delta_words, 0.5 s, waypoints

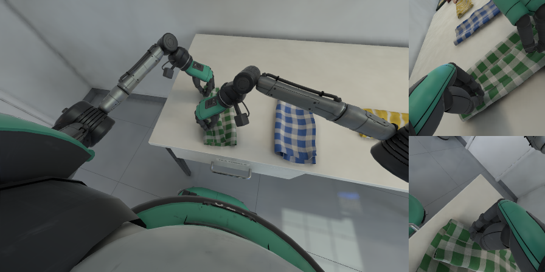R -5 432 261, 3 100 0, -100 3 3, 0, tips 14 43 124, 21 52 126, 4 50 125, -13 51 121, -28 53 110. L -15 433 432, 7 100 0, -99 7 11, 0, tips 15 -44 123, 21 -53 125, 4 -50 125, -13 -51 122, -28 -53 109. Base. Head 17 54. Camera 1257, -4 89 46, 100 4 0

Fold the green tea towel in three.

R down 2 near 1 tipaway 0t501501499i500497499m500500499r500500500l500500500 L left 1 down 3 near 1 cw 1 open 1t500498500i500502500m500501500r500500500l500500500 B500500500
